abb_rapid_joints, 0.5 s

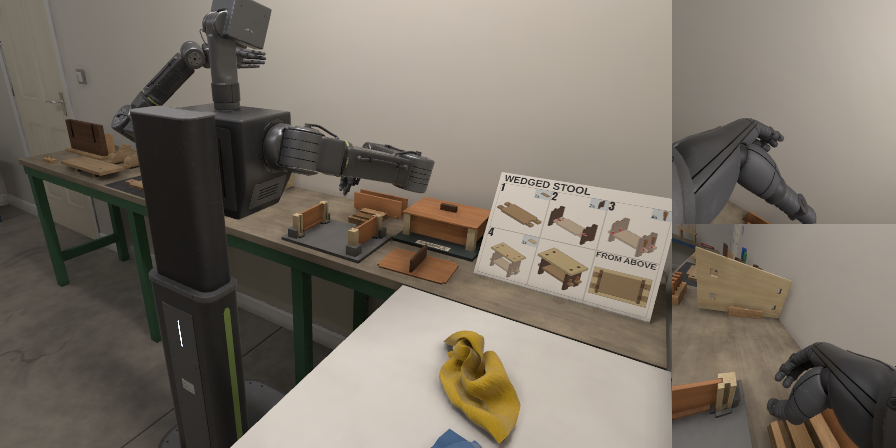R joints 71 37 -81 92 88 -44 9, 543 -22 126, -18 29 -94, 70 71 8, 22, tips 13 22 104, 20 57 105, 5 57 105, -8 34 55, -18 33 50. L joints 35 80 12 126 91 -49 105, 436 251 564, 38 -92 -9, -92 -39 1, 81, tips 13 10 103, 18 -89 104, 3 -89 105, -11 -90 102, -24 -88 86. Torso joints 724. Base. Camera -702 -812 617, 77 51 -39, 55 -83 0
T_ROB_R: MoveAbsJ [70.8,36.5,-81.3,91.6,87.7,-43.7,9.2], vmax, fine, tool0;
T_ROB_R: g_MoveTo 22.0;
T_ROB_R: Set_thumb [13.0,22.1,104.0];
T_ROB_R: Set_index [19.9,56.6,105.4];
T_ROB_R: Set_middle [5.0,56.8,105.0];
T_ROB_R: Set_ring [-8.0,34.1,55.1];
T_ROB_R: Set_little [-17.8,32.6,50.2];
T_ROB_L: MoveAbsJ [35.1,80.4,12.4,126.4,91.4,-49.3,105.4], vmax, fine, tool0;
T_ROB_L: g_MoveTo 80.6;
T_ROB_L: Set_thumb [12.7,10.3,103.3];
T_ROB_L: Set_index [17.8,-89.0,104.3];
T_ROB_L: Set_middle [3.3,-89.5,105.3];
T_ROB_L: Set_ring [-10.6,-90.1,102.1];
T_ROB_L: Set_little [-23.6,-87.9,85.7];
Set_torso [724.1];
Set_base [0.0,0.0,0.0];

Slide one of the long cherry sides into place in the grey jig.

T_ROB_R: MoveAbsJ [72.0,35.2,-82.7,86.9,64.6,-41.0,42.1], vmax, fine, tool0;
T_ROB_R: Set_thumb [13.0,22.2,104.0];
T_ROB_R: Set_index [19.9,56.0,105.4];
T_ROB_R: Set_middle [5.0,56.6,104.9];
T_ROB_R: Set_ring [-8.0,34.1,55.0];
T_ROB_R: Set_little [-17.7,32.8,50.0];
T_ROB_L: MoveAbsJ [35.3,80.6,12.2,126.4,91.5,-49.2,105.4], vmax, fine, tool0;
Set_base [0.0,0.2,0.0];
